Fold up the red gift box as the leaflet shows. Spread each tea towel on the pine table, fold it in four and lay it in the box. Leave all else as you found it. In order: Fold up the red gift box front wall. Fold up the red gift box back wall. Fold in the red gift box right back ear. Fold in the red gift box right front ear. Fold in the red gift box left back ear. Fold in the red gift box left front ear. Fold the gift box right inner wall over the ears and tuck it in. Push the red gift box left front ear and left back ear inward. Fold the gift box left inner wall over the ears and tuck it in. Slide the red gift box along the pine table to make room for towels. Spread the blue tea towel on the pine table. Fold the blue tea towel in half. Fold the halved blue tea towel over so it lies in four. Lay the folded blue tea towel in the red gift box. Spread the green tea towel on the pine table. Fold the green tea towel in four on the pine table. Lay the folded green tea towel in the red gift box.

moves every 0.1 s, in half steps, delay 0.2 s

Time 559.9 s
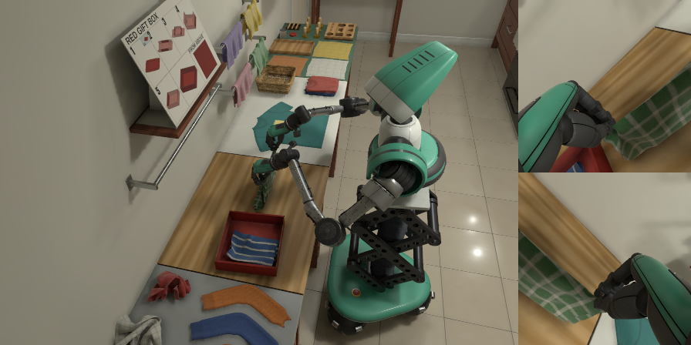C543 R503788598484599505402484509000t516540625i522553627m505552626r487547622l473549609e599770647 L489788547484599504589516458000t514457624i522450626m503449626r487453622l472451610e549772459

R533536491505500512500 L532536490504500514500
R532536490502500513500 L532536490502500513500
R532534490502498513500 L532534490502500513500
R533534491505500512500 L532534490505500512500e530506470
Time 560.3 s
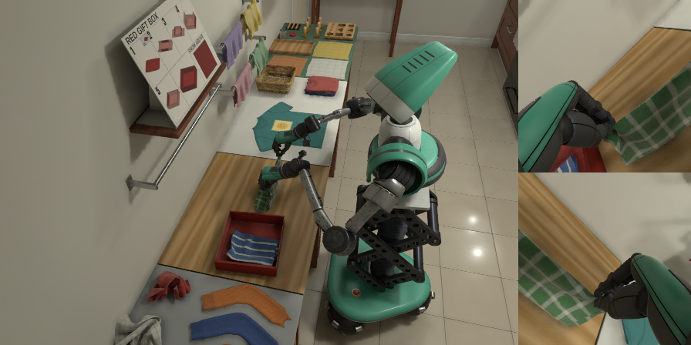C543 R509796596475597507404475509000t516540625i522553627m505552626r487547622l473549609e607773649 L496796546474596506587526459000t514457624i522450626m503449626r487453622l472451610e556775452

R535534490505500512500 L532534490504500514500e530504470
R535534490504500514500 L535534490502500513500
R535532490504500514500 L535532490502500513500
R535532490504500514500 L536532488504500514500
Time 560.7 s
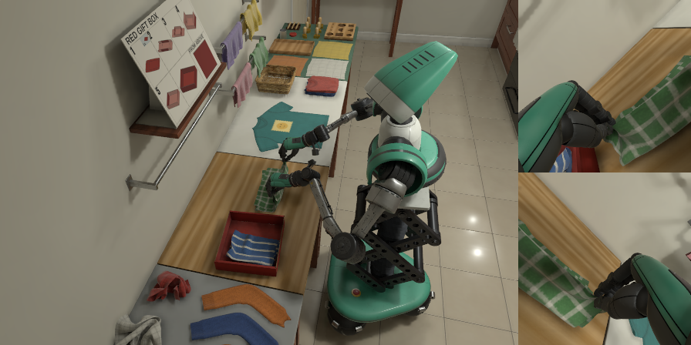C543 R516803594466594510407465508000t516540625i522553627m505552626r487547622l473549609e615776650 L502803544465593509584535459000t514457624i522450626m503449626r487453622l472451610e563777447

R535530490504500514500 L536532488504500514500
R536528488504498514500 L537530490504500514500
R535526490504498511500 L536526491504502514500
R532522490502500510500 L531522492504500511500
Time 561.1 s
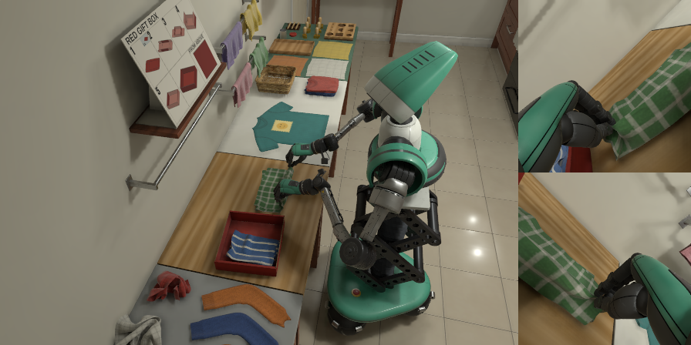C543 R523809592457589512411456507000t516540625i522553627m505552626r487547622l473549609e623778650 L509809542457589511581544461000t514457624i522450625m503449626r487453622l472451610e571779442

R525516492502500510500 L524518494501500508500
R518512494502500507500 L518512494500500506500
R510506498 L510506498
L503502500502500501500
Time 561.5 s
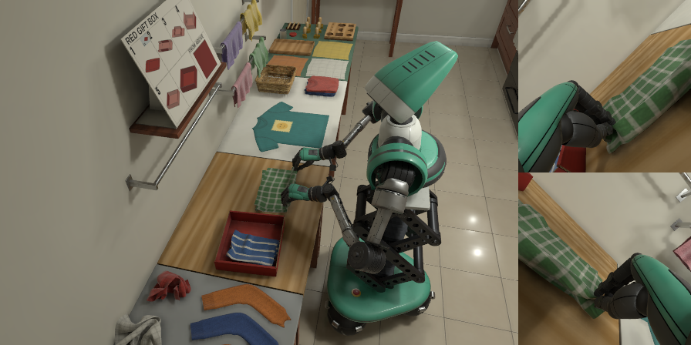C543 R529813590450586514414449506000t515541625i522553627m505552626r487547622l473549609e629779650 L515813540450586513577551461000t514457624i522450625m503449626r487453622l472451610e576780440

hold
L498500499
hold
hold
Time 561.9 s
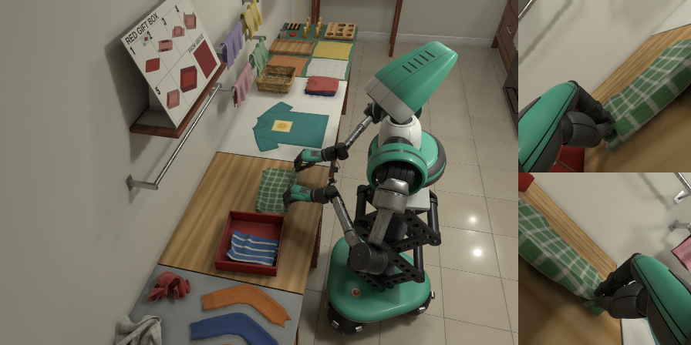C543 R529814590450585514414449506000t515542625i522553626m505552626r487547622l473549609e629779650 L516814540449585514576552461000t514457624i522450626m503449626r487453622l472451610e576780440

hold
R503502500502500501500 L504502498
R506504500 L507504498500500503500
R507506498500500503500 L511506496
R510506498 L515508494500500503500
R511508496502500504500 L515508494500500503500
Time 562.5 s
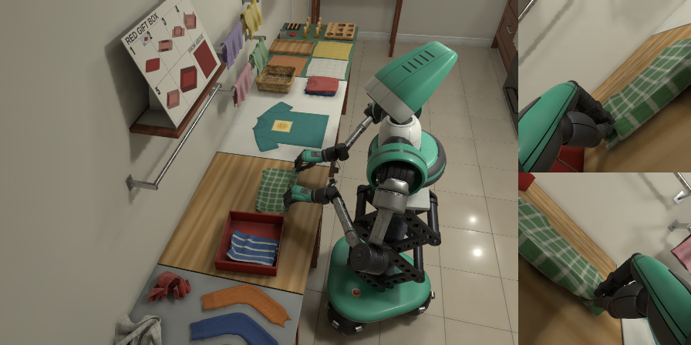C543 R530815590449585514415448506000t515542625i522553626m505552626r487547622l473549609e630779650 L517815540448585514576553462000t514457624i522450626m503449626r487453622l472451610e577780440

R511508496 L517506496502500504500
R508508496502500504500 L517506496502500504500
R507506498502500504500 L517506496502500504500
R507506498502500504500 L517506496502500504500
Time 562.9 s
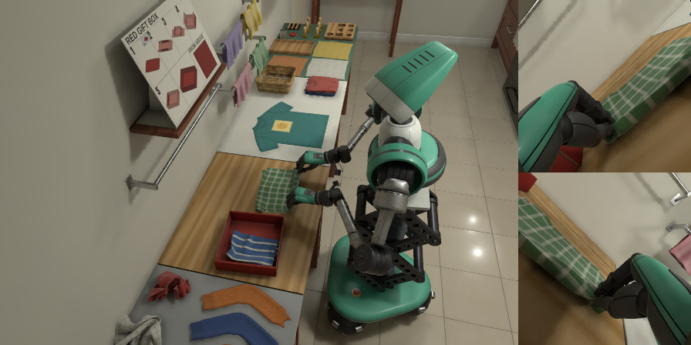C543 R532816589447583515416445505000t514542625i522553626m505552626r487547622l473549609e631780649 L520816539446583514575555462000t514457624i522450626m503449626r487453622l472451610e580780438

R506506500502500504500 L517504496500500506500
L514504496
R503502500 L510504498
Re496496505
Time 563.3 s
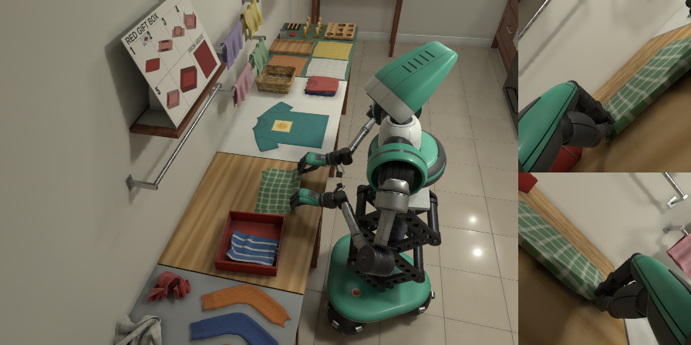C543 R533817589444582516418443505000t514542625i522553626m505552626r487547622l473549609e632780649 L524817538444581515573557462000t514457624i522450626m503449626r487453622l472451610e582780438

hold
hold
hold
Rt506540477i497475488m500488493r500502500l499502501
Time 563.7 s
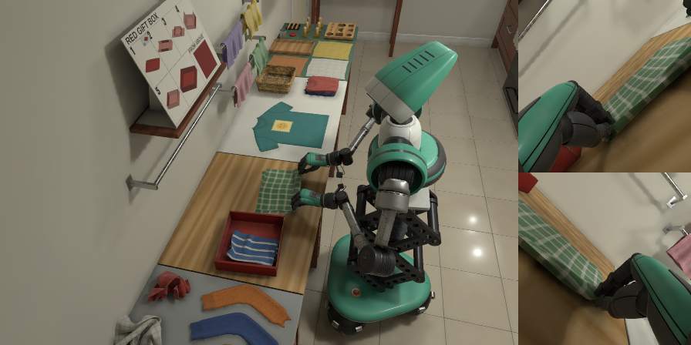C543 R533817589444582516418443505000t514542625i522553626m505552626r487547622l473549609e632780649 L524817538444581515573557462000t514457624i522450626m503449626r487453622l472451610e582780437

Rt503519490i498491495m499499497r500508500l497509501
Rt501493499i499510500m500512499r499518500l499517501
Rt501483500i500514500m501513500r500516500l500518500
Rt502480500i500517499m501516500r501509499
Rt500486501i500510499m500509500r501507500l501507499
Rt500496500i500503499m500503500
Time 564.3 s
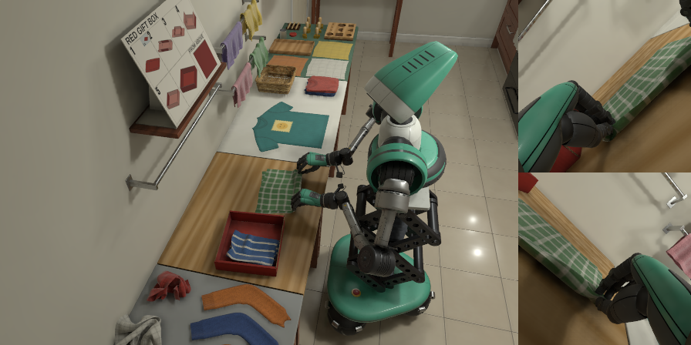C543 R533817589444582516418443504015t515533624i521563626m504563626r487564622l471566610e632780649 L524817538444581515573557462000t514457624i522450626m503449626r487453622l472451610e582780437

hold
hold
hold
hold
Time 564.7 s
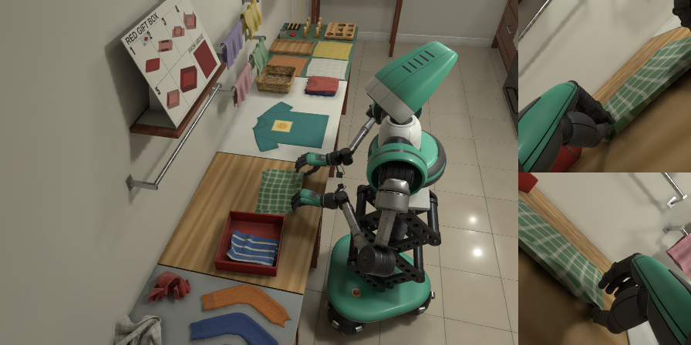C543 R533817589444582516418443504029t515525624i521569625m504568626r488569622l472571609e632780649 L524817538444581515573557462000t514457624i522450626m503449626r487453622l472451610e582780437

hold
R503494500
R507486498
R513474498498500499500
R519464495498500496500
R518464497498502493500
R511468499496502489500
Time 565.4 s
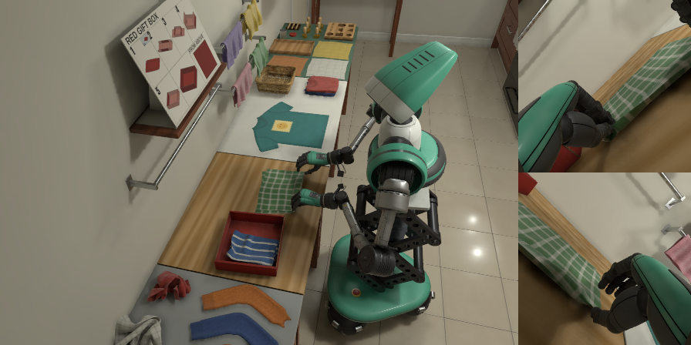C543 R535814589445582515418444505029t515525624i521569625m504568626r488569622l472571609e633778650 L524817538444581515573557462000t514457624i522450626m503449626r487453622l472451610e582780437

R500472503498504487500
R490476505496506486500
R482480506496508486500
R475482508496508486500
